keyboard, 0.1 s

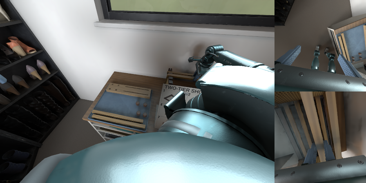R 417 418 527, 3 98 17, 22 -17 96, 22. L -458 176 177, 0 100 0, 74 0 67, 110. Base. Head -42 47. Camera 612, 0 73 68, 100 0 0

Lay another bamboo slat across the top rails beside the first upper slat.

R> k1 x21
